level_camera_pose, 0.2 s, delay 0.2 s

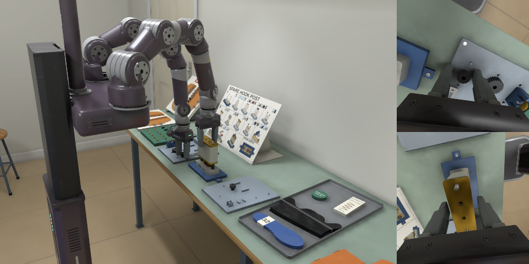R 42 603 1433, 0 100 0, -88 0 -48, 56. L -69 712 1555, 0 100 0, -69 -1 73, 42. Base. Camera 742, 0 36 93, 100 -1 0
R511651608500600500412500452056 L483678639500600500431499573042 B500500500

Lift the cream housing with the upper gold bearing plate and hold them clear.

R510651608500600499412500452000
